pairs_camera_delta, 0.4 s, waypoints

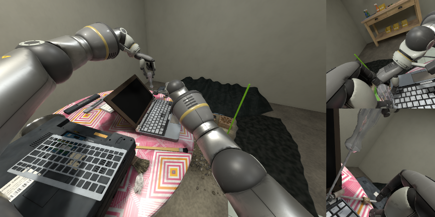R 19 -81 625, -12 46 88, 4 -88 47, 7, tips 13 25 105, 13 53 106, 6 37 62, -8 34 55, -18 33 50. L -63 -160 534, 14 91 40, -98 17 -4, 8, tips 14 -24 104, 16 -51 105, 5 -38 52, -9 -36 47, -18 -35 43. Camera 387, 0 -79 -61

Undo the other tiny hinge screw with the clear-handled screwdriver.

R: position x=+0 y=+0 z=+0 grip=-1 thumb thumb_x=+0 thumb_y=+1 thumb_z=+0 index index_x=+0 index_y=+0 index_z=+0 middle middle_x=+0 middle_y=+0 middle_z=+0 little little_x=+0 little_y=+0 little_z=+0 | L: position x=+1 y=+1 z=+1 rotation rx=+0.2 ry=+5.1 rz=+4.9 grip=-8 thumb thumb_x=+3 thumb_y=-18 thumb_z=-6 index index_x=+0 index_y=+16 index_z=-6 middle middle_x=+0 middle_y=+0 middle_z=+0 ring ring_x=+0 ring_y=+1 ring_z=+0 little little_x=+1 little_y=+1 little_z=+1
